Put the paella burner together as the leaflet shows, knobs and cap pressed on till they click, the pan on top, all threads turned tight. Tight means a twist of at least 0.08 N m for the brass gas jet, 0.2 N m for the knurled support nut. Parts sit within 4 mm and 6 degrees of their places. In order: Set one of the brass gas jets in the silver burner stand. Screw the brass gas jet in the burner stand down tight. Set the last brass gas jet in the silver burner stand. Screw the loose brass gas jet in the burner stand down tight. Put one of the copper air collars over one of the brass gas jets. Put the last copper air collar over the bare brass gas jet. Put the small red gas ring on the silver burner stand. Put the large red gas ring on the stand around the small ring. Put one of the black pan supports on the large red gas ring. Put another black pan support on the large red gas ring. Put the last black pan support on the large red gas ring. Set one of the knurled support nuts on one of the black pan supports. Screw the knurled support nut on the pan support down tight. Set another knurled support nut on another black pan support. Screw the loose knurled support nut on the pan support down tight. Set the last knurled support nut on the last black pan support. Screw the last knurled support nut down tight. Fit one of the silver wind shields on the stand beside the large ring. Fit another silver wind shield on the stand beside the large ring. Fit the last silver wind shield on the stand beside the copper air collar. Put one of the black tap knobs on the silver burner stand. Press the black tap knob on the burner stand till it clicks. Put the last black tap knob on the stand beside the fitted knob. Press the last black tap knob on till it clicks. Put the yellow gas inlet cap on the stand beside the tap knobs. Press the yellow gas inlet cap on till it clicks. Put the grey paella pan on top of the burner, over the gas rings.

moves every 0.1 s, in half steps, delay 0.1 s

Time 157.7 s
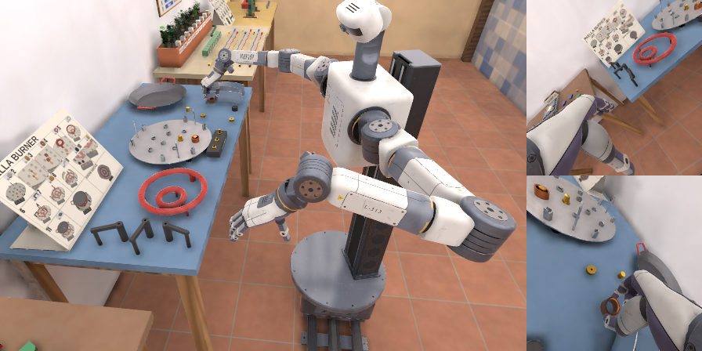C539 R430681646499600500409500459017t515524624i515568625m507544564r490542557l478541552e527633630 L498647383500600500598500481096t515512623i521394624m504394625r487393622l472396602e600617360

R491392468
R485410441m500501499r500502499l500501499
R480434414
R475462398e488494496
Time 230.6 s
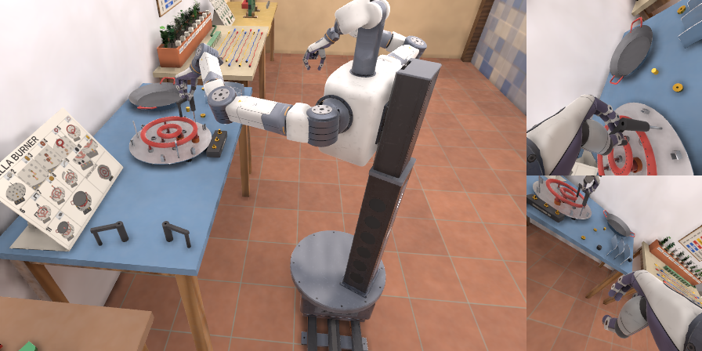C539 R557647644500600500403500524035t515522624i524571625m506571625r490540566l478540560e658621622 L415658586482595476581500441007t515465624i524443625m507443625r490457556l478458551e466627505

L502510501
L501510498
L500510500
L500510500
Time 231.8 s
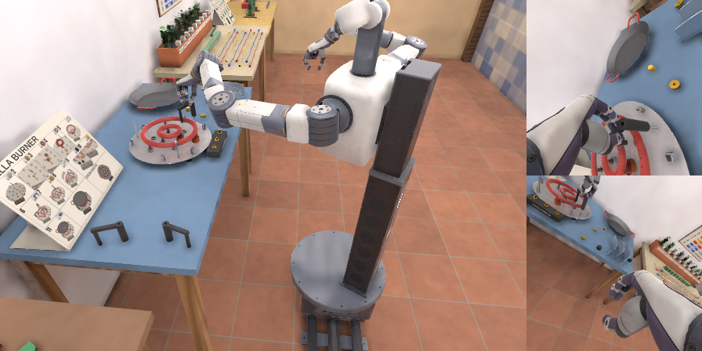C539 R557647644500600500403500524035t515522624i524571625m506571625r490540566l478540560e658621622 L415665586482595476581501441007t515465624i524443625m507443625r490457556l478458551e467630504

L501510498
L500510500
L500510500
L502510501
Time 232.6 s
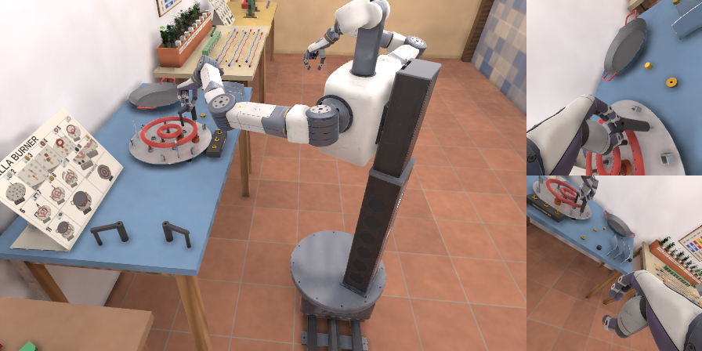C539 R557647644500600500403500524035t515522624i524571625m506571625r490540566l478540560e658621622 L415670586482595476581501441007t515465624i524443625m507443625r490457556l478458551e467633504

L501510498
L500510500
L500510500
L500510500
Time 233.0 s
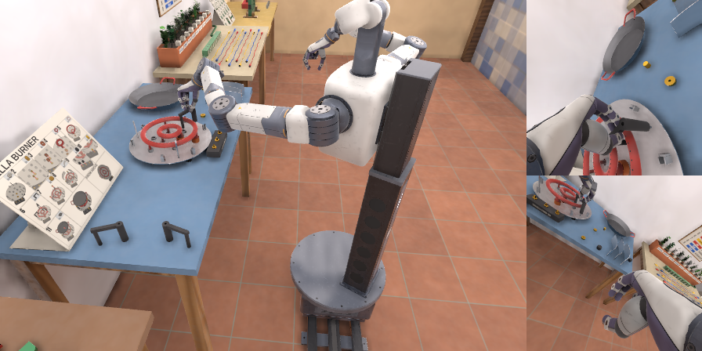C539 R557648644500600500403500524035t515522624i524571625m506571625r490540566l478540560e658621622 L415673586482595476581500441007t515465624i524443625m507443625r490457556l478458551e467634504

L500510500
L500510500t503477491
L500510500
L500510500
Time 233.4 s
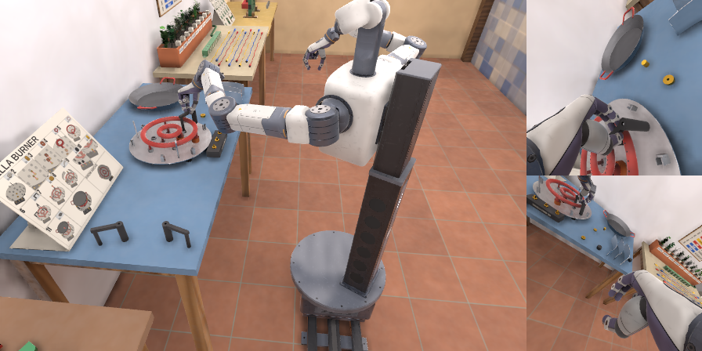C539 R557647644500600500403500524035t515522624i524571625m506571625r490540566l478540560e658621622 L415675586482595476581500441007t516465624i524443625m507443625r490457556l478458551e467636504

L500510500
L500512500e500500497
L500512500
L501510498
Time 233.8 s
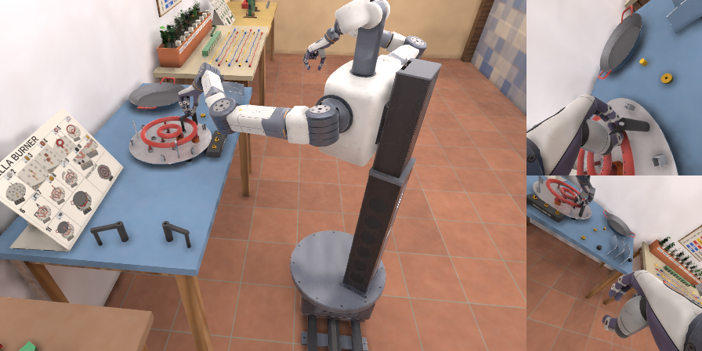C539 R557647644500600500403500524035t515522624i524571625m506571625r490540566l478540560e658621622 L415678586482595476581501441007t516465624i524443625m507443625r490457556l478458551e467636504

L501508498
L500498500
hold
hold
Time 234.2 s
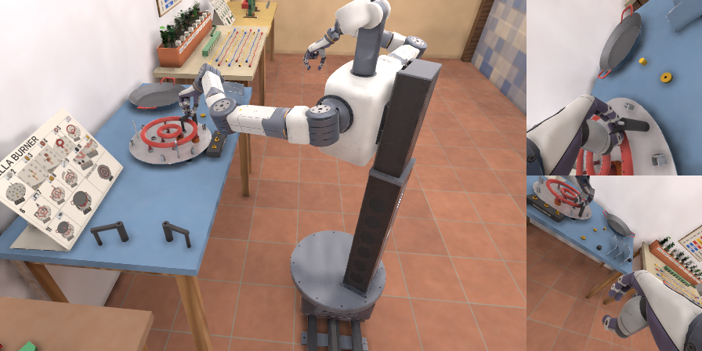C539 R557648644500600500403500524035t515522624i524571625m506571625r490540566l478540560e658621622 L415678586482595476581501441007t516465624i524443625m507443625r490457556l478458551e467636504

hold
hold
hold
L500500500t502482493i498508497m499509496
Lt501494498i499503499m499503499
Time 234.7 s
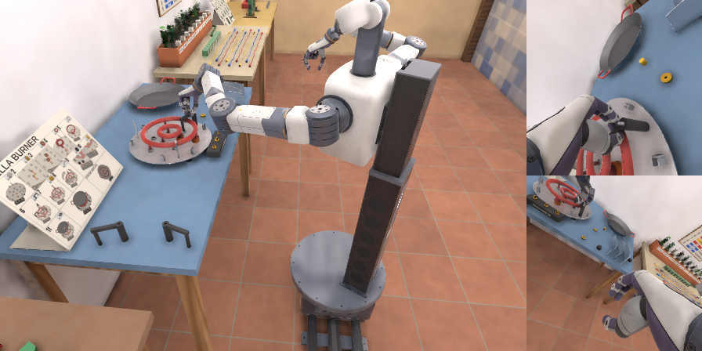C539 R557647644500600500403500524035t515522624i524571625m506571625r490540566l478540560e658621622 L415678586482595476581501441007t516465624i524443625m507443625r490457556l478458551e467636504

Lt500501500i500499500m500499500
Lt500503500i500497500m500497500
Lt500504500i500495500m501495500
Lt500508500i500490500m500491500r500502503l501502504
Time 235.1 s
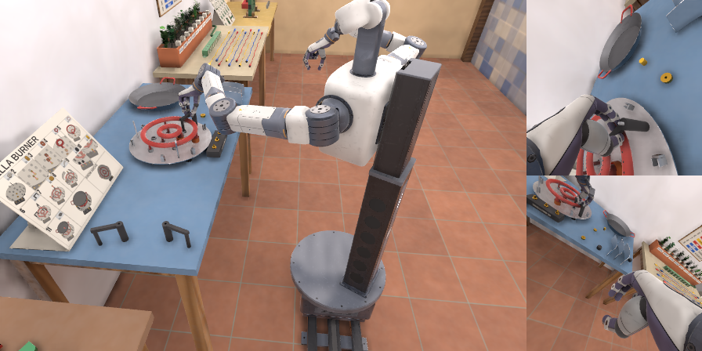C539 R557647644500600500403500524035t515522624i524571625m506571625r490540566l478540560e658621622 L415678586482595476581501441015t516469624i524439625m507439625r490457556l478458551e467636504

Lt500506500i500493500r500503504l500501503
Lt500503500m499496500r500500505l501502506
Lr500500503l500501503
Lr500500502l500500503
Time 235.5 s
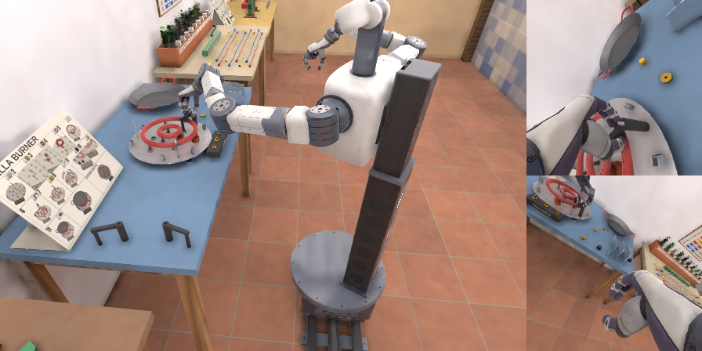C539 R557647644500600500403500524035t515522624i524571625m506571625r490540566l478540560e658621622 L415678586482595476581501441025t516474624i524433625m506433625r490459562l478460557e467636504

Lr500500502l500500502
Lt499500500r500500502
Lr500500502
Lr500500502l501500501
hold
Lr500500502
L499484494t500502500i499498500m500498500r500501501l500501501
L496454482499502502500r500501501
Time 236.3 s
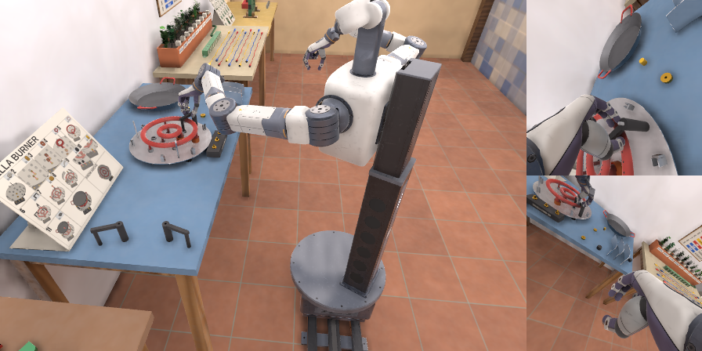C539 R557647644500600500403500524035t515522624i524571625m506571625r490540566l478540560e658621622 L415678586482595476581500441025t515474624i524433625m506433625r490459565l479460559e467636503

L491436456499504502500
L487444422499508502500
L483466397497512500500
L481488383497514500500e466502376
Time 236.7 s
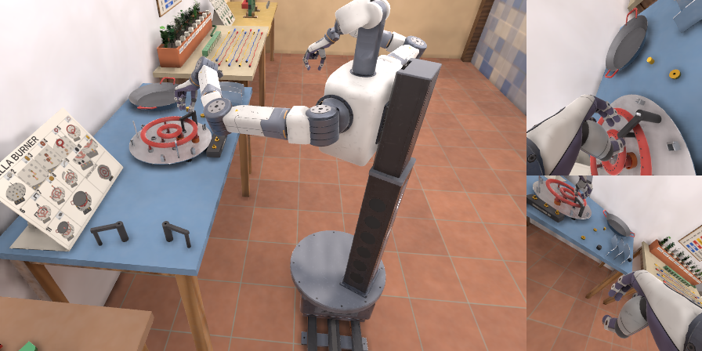C539 R557647644500600500403500524035t515522624i524571625m506571625r490540566l478540560e658621622 L412666572479595476578501437029t515475624i523431625m506431625r490460566l478461560e460634489

L481498380496514502500
L482504381496512502500
L482504385497512500500
L480504384497514500500
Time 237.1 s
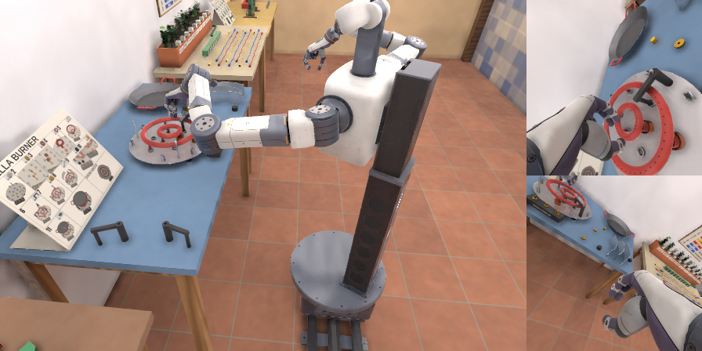C539 R557647644500600500403500524035t515522624i524571625m506571625r490540566l478540560e658621622 L408666551475594476572501431029t515476624i523431625m506431625r490460566l478461560e457635463

L480504381498514503500
L482504381498512503500
L482504381496512502500e526490389
L480504384496514502500e532484396
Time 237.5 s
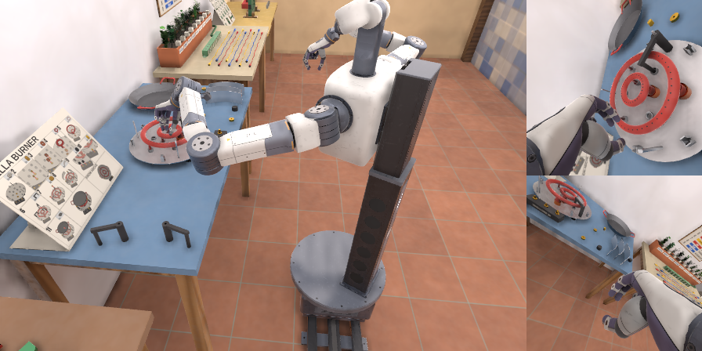C539 R557647644500600500403500524035t515522624i524571625m506571625r490540566l478540560e658621622 L403667524471593477564501423029t515476624i523431625m506431625r490460566l478461560e460635440

L480504381497514500500
L481504383499514502500
L481502383498512503500
L481504383498512503500
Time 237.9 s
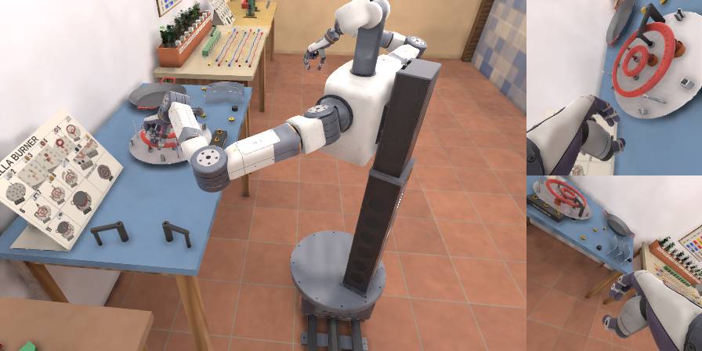C539 R557647644500600500403500524035t515522624i524571625m506571625r490540566l478540560e658621622 L399668503467592478557501418029t515476624i523431625m506431625r490460566l478461560e468632420

L481504383498514503500
L481504383499514502500
L480504381499512502500
L480504381498512503500
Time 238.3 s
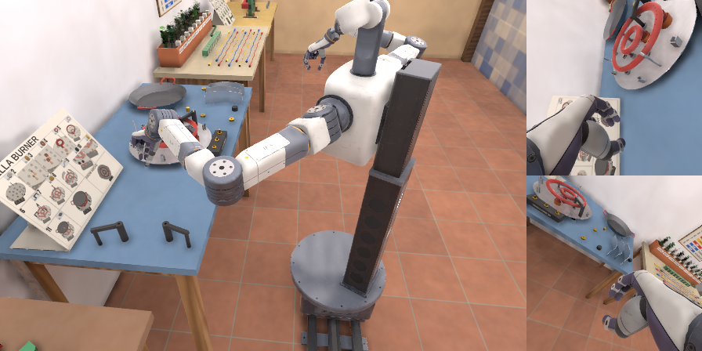C539 R557647644500600500403500524035t515522624i524571625m506571625r490540566l478540560e658621622 L395668480464591480549501413029t515476624i523431625m506431625r490460566l478461560e479628405

L480504381498514503500
L481504383498514503500
L481502383498514503500
L482504381498514503500
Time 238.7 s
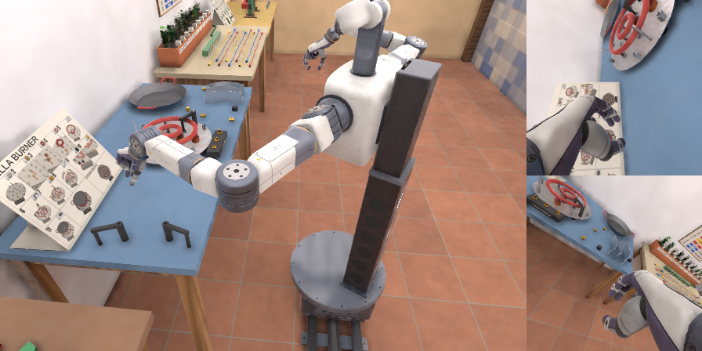C539 R557647644500600500403500524035t515522624i524571625m506571625r490540566l478540560e658621622 L390669453459590483540500408029t515476624i523431625m506431625r490460566l478461560e487623397

L481504383498514503500
L481504383498514503500
L482510398499512504500
L488520420500508503500
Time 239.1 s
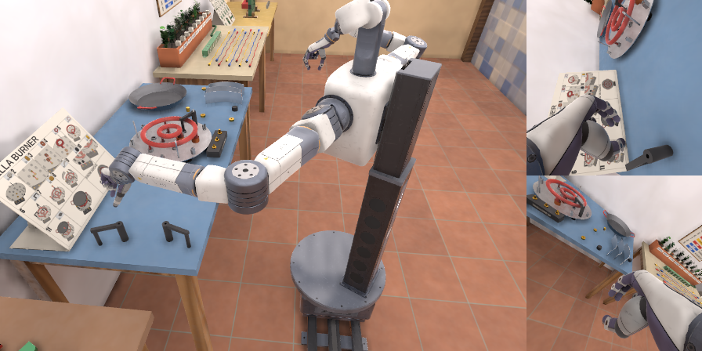C539 R557647644500600500403500524035t515522624i524571625m506571625r490540566l478540560e658621622 L386670432456589485532500405029t515476624i523431625m506431625r490460566l478461560e491621394

L492522454499506502500
L497514480
L500504497
hold
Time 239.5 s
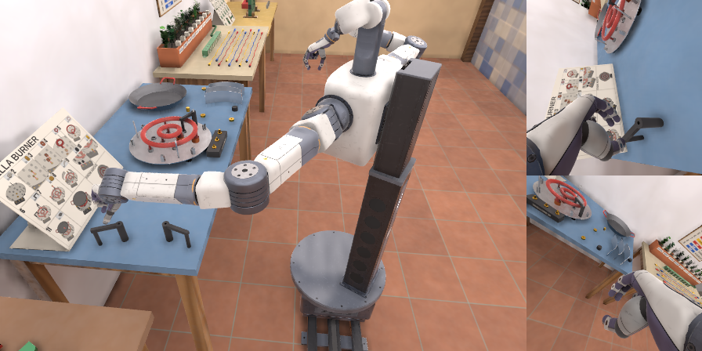C539 R557647644500600500403500524035t515522624i524571625m506571625r490540566l478540560e658621622 L384673423455588487529501404029t515476624i523431625m506431625r490460566l478461560e490621395

hold
L499516502
L498534503
L498546503
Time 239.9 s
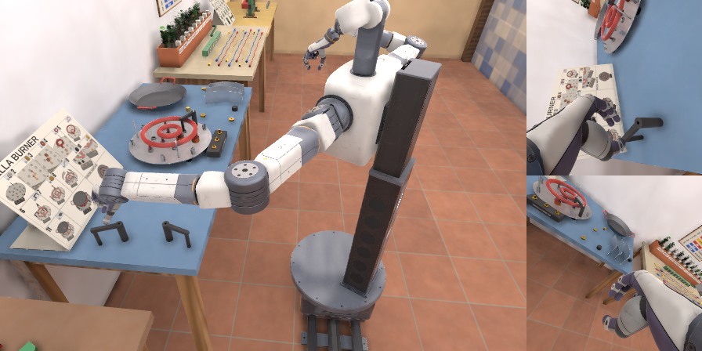C539 R557647644500600500403500524035t515522624i524571625m506571625r490540566l478540560e658621622 L384675424455588487529500404029t515476624i523431625m506431625r490460566l478461560e490622395

L499544502
L500538500
L502528501
L500516500
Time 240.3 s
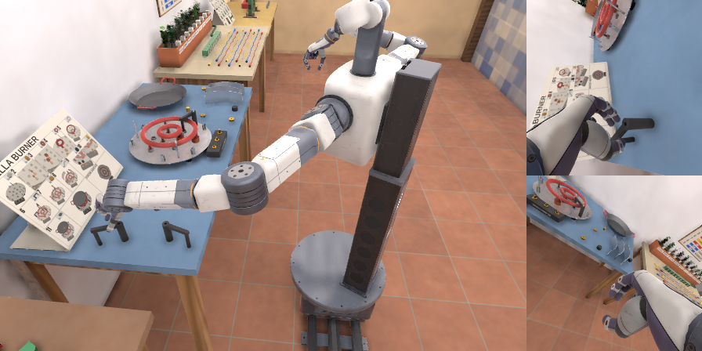C539 R557647644500600500403500524035t515522624i524571625m506571625r490540566l478540560e658621622 L384683424455588486529500404029t515476624i523431625m506431625r490460566l478461560e489623396

L500506500
hold
hold
Lt500495500i500505500m500505500
hold
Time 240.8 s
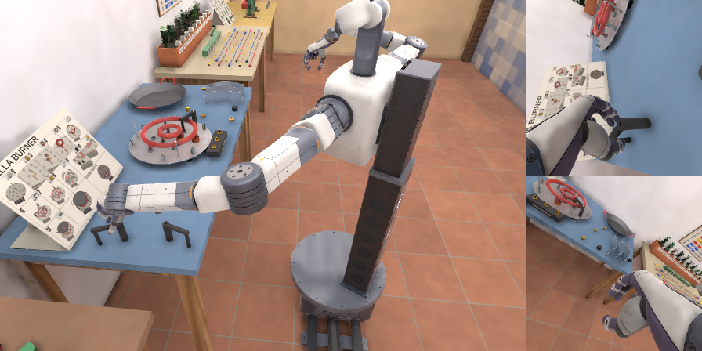C539 R557647644500600500403500524035t515522624i524571625m506571625r490540566l478540560e658621622 L384684424455588486529500404027t515475624i523432625m506432625r490460566l478461560e489623396

Lt500495500i500505500m500505500
Lt500496500i500505500m500505500
Lt500496500i500505500m500505500
Lt500496500i500505500m500505500
